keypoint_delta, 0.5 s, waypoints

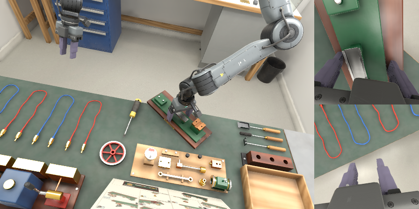R -315 567 674, -16 91 -39, -92 0 39, 40. L 201 738 508, 0 100 0, 94 0 35, 90. Base. Camera 768, 10 79 60, 99 -13 0

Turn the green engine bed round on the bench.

R500500500 L500498510501500457499500540 B500500500
